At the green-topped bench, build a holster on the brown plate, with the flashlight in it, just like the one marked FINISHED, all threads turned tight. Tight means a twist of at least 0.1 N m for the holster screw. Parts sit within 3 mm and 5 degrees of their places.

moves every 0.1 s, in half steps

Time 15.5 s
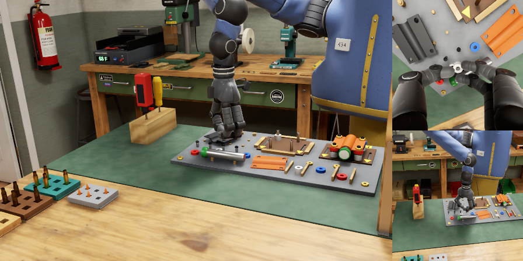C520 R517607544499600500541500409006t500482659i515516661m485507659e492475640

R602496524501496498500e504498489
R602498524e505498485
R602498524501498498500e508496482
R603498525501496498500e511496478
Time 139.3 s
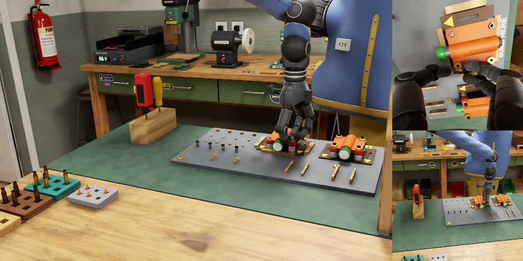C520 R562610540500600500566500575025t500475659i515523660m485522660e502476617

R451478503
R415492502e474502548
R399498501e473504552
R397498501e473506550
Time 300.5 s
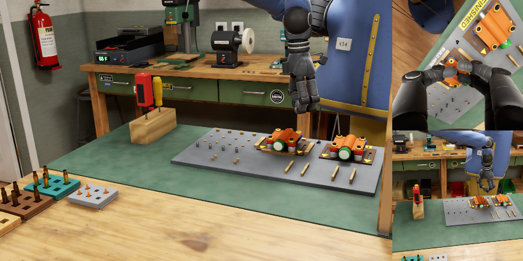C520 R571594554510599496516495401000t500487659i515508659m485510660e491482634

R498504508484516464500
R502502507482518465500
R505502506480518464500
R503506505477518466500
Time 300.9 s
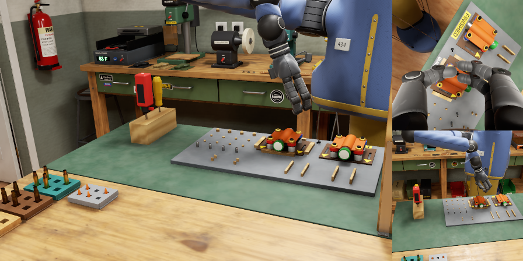C520 R571595555534592481499480402000t500487659i515508659m485510660e477502657

R500508506475518467500
R500510506474518471500e474600626
R500510506473518473500e483596627
R502512507471518472500e493604628
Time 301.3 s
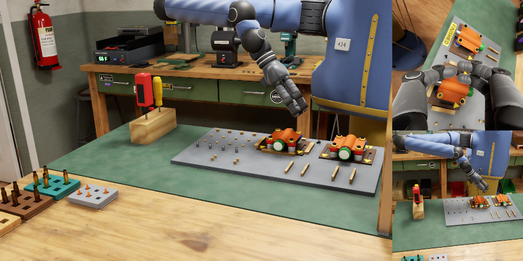C520 R571597556549577459480464409000t500487659i515508659m485510660e472523682

R503514505469516473500e503602623
R503516505466518475500
R503516505466518476500
R502518507467518479500
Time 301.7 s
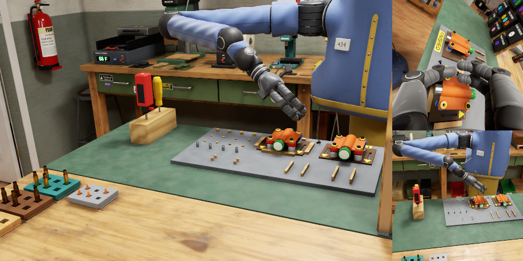C520 R572599556555555437461450423000t500487659i515508659m485510660e473544706

R503520505466516483500
R503526503476512488500
R503532503
R503524499496502499500
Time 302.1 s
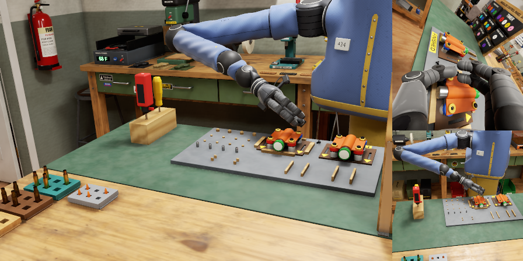C520 R572605557553539425451442435000t500487659i515508659m485510660e477558718

hold
hold
R504498501
hold
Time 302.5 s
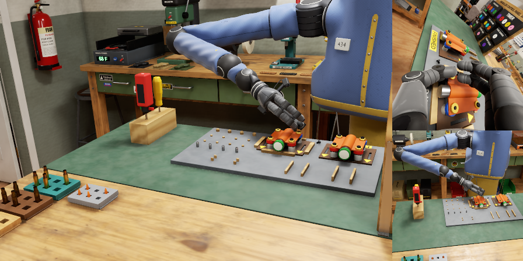C520 R572606557553538424450442436000t500487659i515508659m485510660e478559719

R504502499
R504506499500498500500
R504508499e501498503
R503508499
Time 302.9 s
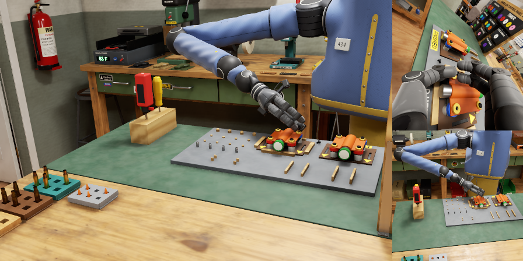C520 R572607557554538425451442435000t500487659i515508659m485510660e478559718

R503504499
hold
hold
R504500499
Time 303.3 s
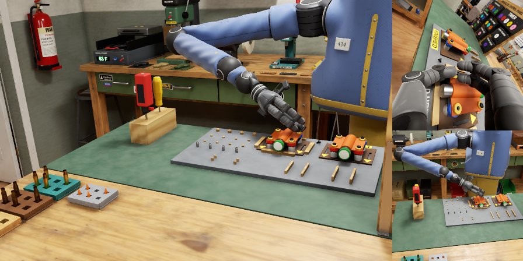C520 R572608557554538425451442435000t500487659i515508659m485510660e478559718

hold
hold
R502498501
hold
hold
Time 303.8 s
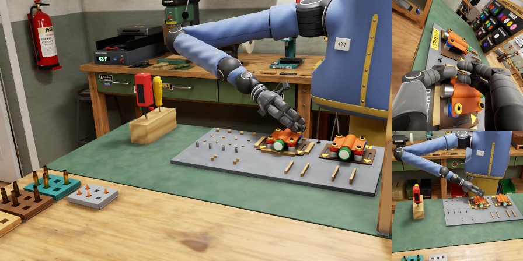C520 R572608557554538425451442435000t500487659i515508659m485510660e478559718

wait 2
R502498501
hold
R502500501
hold
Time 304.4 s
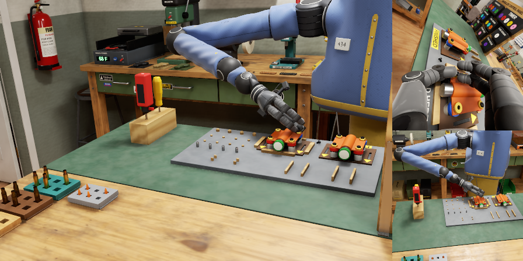C520 R572609557554538425451442435000t500487659i515508659m485510661e478560718

hold
hold
hold
R503500499
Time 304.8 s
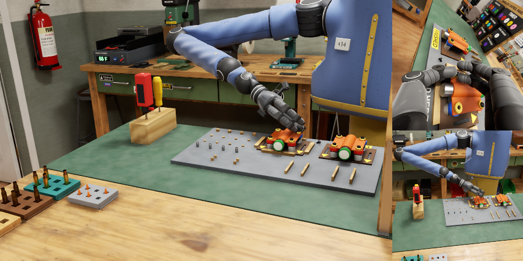C520 R572609557554538425451442435000t500487659i515508659m485510661e478560718

hold
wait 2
Rt500501500m500497498
Rt500501500m500499500
Rt500499500i500501500m500501500
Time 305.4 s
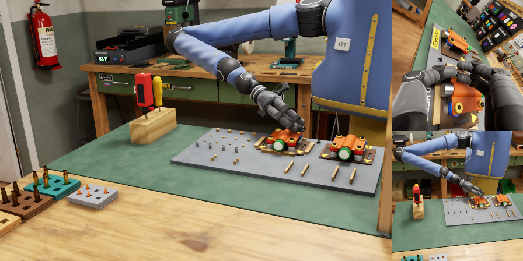C520 R572609557554538425451442435000t500487659i515508659m485510661e478560718

Rt500497500i500503500m500503500
Rt500496500i500504500m500504500
Rt500495500i500506500m500506500
Rt500493501i500507501m500506500
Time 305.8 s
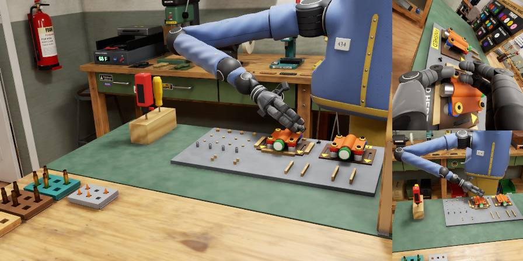C520 R572609557554538425451442435009t500483659i515513659m485515661e478560718

Rt500495500
Rt500499500m500502500
Ri500502500
R502496501
R498494506
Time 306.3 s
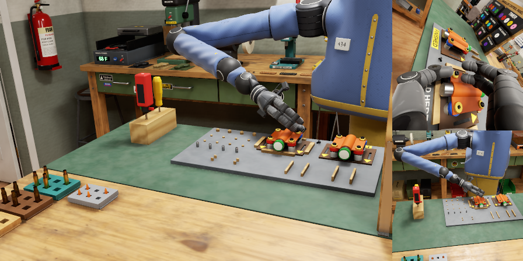C520 R572609557554538425451442435015t500480659i515517660m485518661e478560718

R497490510
R496488511
R494488511
hold
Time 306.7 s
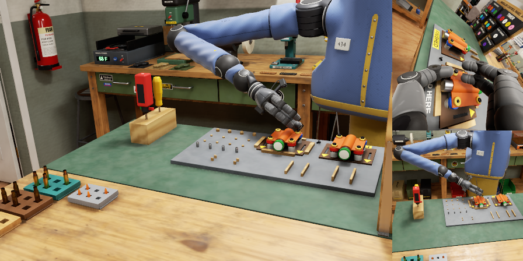C520 R570607560554538425450442436015t500480659i515518660m485518661e479558722

R502496501
hold
hold
R502484501508496502500
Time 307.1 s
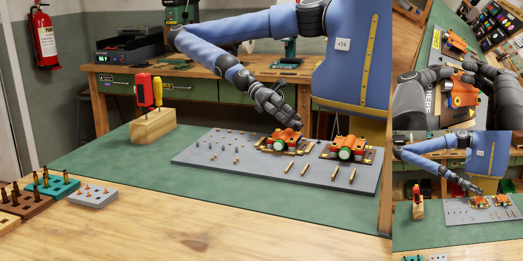C520 R570606560554538425451442435015t500480659i515518660m485518661e479558722

R501470498515492507500
R502468494523486514500
R502474492532482519500
R502478492534480524500
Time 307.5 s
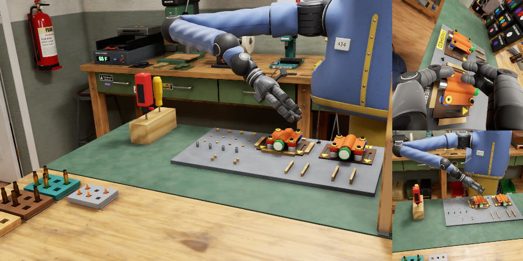C520 R570601559556557440465451420015t500480659i515518660m485518661e474546711

R504480493534478525500
R504480493533476529500
R504482493532476531500
R504482493531478533500
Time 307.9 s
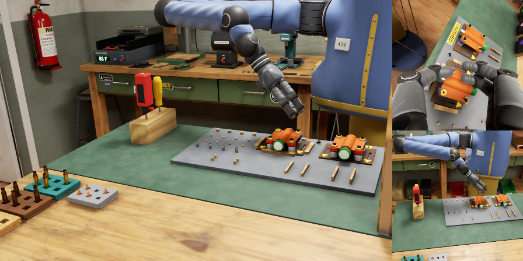C520 R569598559550579465488467406015t500480659i515518660m485518661e471526685

R504484493528478536500
R504486493526478538500
R506488494523478539500
R506488494521476540500e549396373
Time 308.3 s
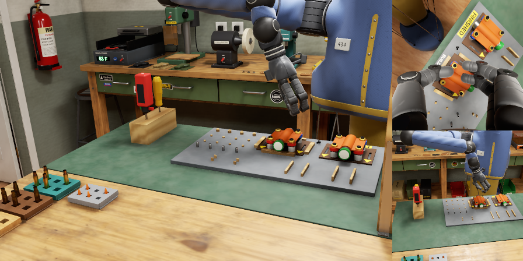C520 R569596558530595488511484402015t500480659i515518660m485518661e477505657

R506490494518476542500e560398376
R506492494516478543500e567406381
R508494494512478542500e571418390
R506496495508486528500
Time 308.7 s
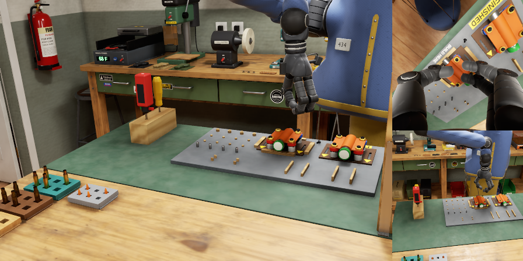C520 R569595557502600500529499404015t500480659i515518660m485518661e491485632

hold
R501498503501498503500
R501498503
R504500499500496500500t500498500i500503500m500502500
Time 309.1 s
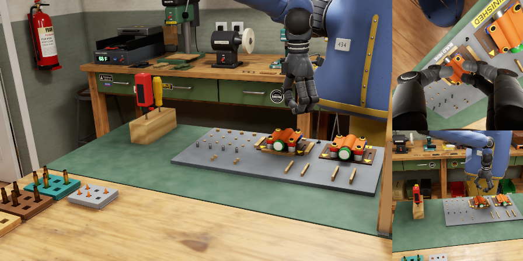C520 R568595557500600501530501405015t500480659i515518660m485518661e493482629

R516506497500476500500e518468497
R525512495500452500500i500502500e527458488
R528512496499438502500e516482482
R524512497500434500500e507500483
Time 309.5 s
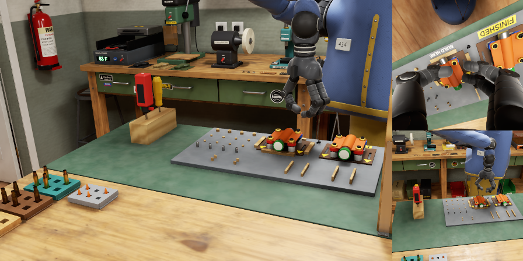C520 R573598556499600501563501423019t500479659i515520660m485520661e498476625

R520512498500434500500m500500499e504502487
R520510498500434500500e504502487
R521510498500434500500e504502487
R520508498500434500500e504502489
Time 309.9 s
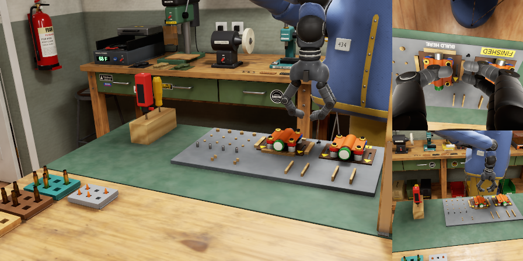C520 R577601556499600501593501463019t500478659i515520660m485520660e500476621

R520510498500434500500e504502489
R518510497500434500500e504502489
R518510497500434500500e504502489
R517510499500434500500e506502489
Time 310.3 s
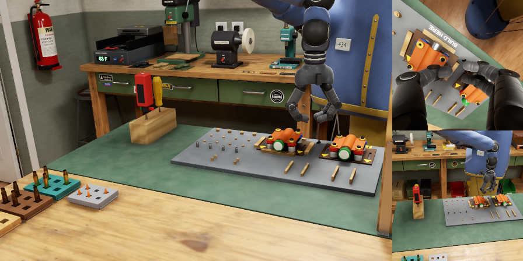C520 R580603556499600501599500514019t500478659i515520660m485520660e502475617

R519510500500434500500e506502489
R519510500500434500500e504502489
R517512499500434500500e504504487
R517512499500434500500e504504487
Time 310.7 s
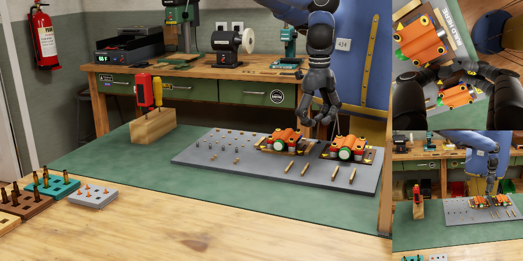C520 R583606555499600501580500561019t500478659i515520660m485520660e504475614

R519514500500434500500e502510486
R519516500500434500500e495528484
R517520499500438500500
R515522500500446500500
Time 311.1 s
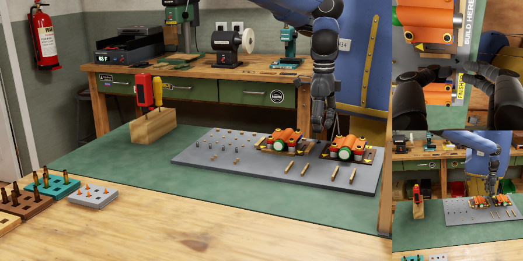C520 R587611555500600501542500591019t500478659i515520660m485520660e505479610

R508514501500466500500
R504504499
hold
R504498501
